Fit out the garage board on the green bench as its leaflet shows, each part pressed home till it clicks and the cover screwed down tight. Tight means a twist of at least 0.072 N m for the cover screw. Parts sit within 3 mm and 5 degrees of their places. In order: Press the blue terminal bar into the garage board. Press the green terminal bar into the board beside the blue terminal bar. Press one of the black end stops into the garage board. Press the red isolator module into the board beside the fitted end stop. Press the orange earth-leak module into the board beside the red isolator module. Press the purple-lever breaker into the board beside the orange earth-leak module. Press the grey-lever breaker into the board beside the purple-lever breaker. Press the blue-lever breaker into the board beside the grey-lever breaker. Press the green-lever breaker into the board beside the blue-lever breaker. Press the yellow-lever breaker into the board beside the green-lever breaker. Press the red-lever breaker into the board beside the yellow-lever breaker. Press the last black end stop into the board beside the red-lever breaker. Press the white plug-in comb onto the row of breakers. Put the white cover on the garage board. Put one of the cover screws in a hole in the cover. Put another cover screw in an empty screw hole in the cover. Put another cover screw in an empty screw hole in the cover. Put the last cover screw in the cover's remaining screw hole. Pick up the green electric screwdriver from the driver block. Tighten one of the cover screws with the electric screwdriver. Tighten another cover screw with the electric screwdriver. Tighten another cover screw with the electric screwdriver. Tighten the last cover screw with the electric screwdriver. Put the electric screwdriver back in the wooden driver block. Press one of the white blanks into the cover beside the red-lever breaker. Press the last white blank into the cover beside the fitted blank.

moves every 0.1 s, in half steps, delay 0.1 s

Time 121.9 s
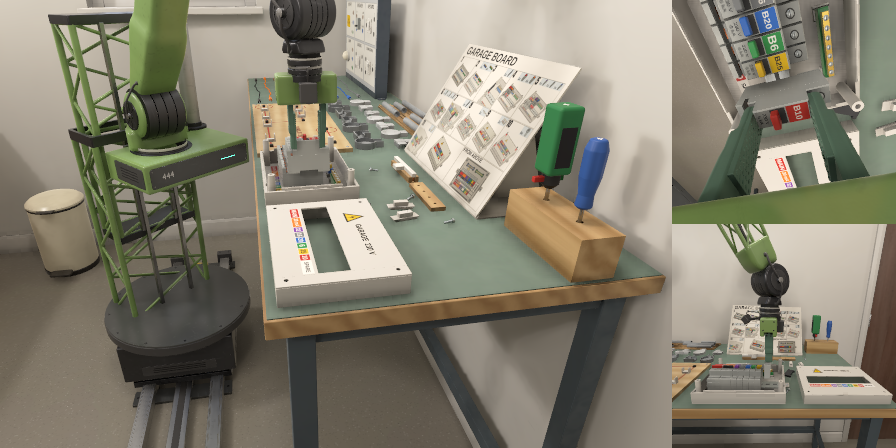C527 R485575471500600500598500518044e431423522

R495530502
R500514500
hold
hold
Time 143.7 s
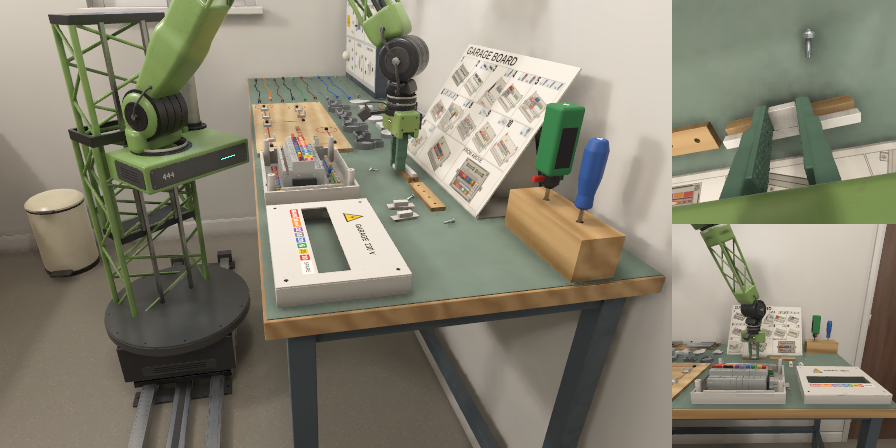C527 R535594502500600500479500598023e470441532

R500500500500500500492
hold
hold
R500486500
R498474499
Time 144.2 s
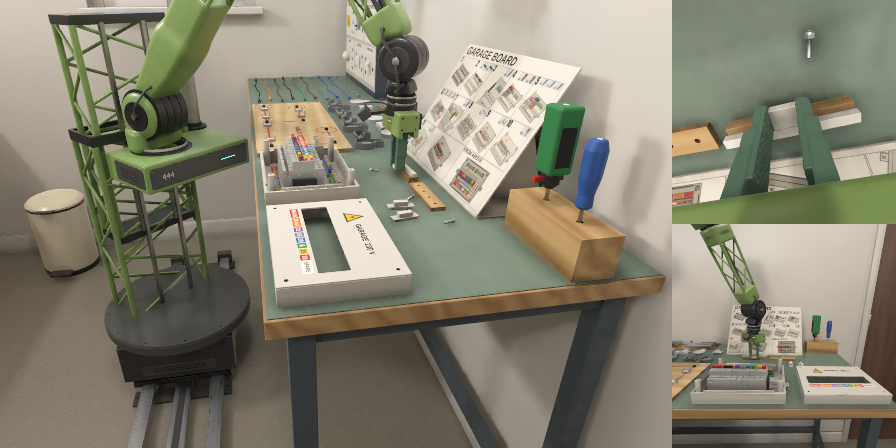C527 R535594502500600500479500598023e470440533

R486466497
R470464494
R441462488
R414466480
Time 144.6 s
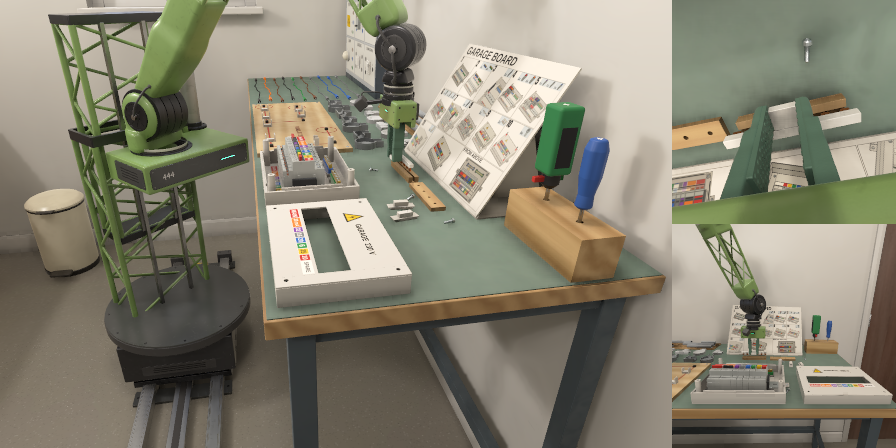C527 R530587501500600500479500598023e461434534

R396470476500502500500
R390474474
R389474473500502500500
R388474475
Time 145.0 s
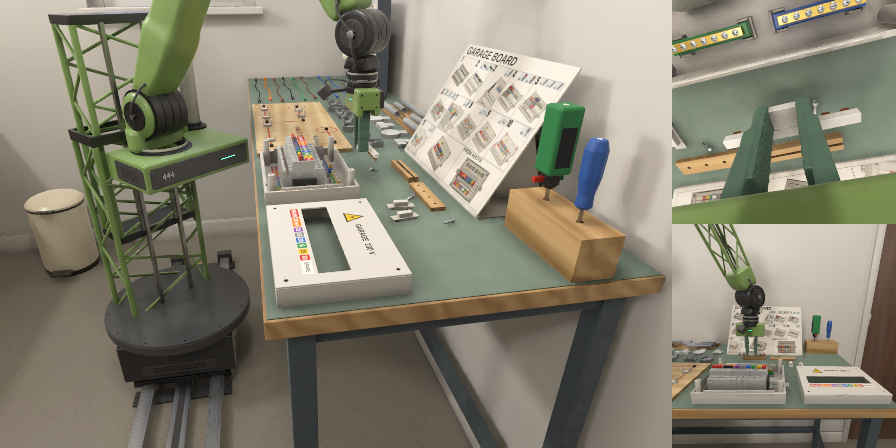C527 R508580495501600500480500598023e444425533

R390470476499502502500
R393466473
R404462472499502502500
R416464474
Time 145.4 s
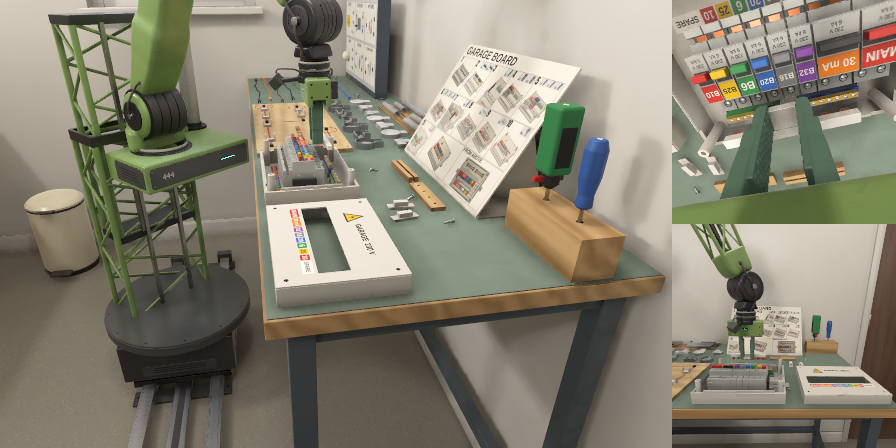C527 R484573490501600500481500598023e426417534

R433480480
R448500484
R470528489
R483546494
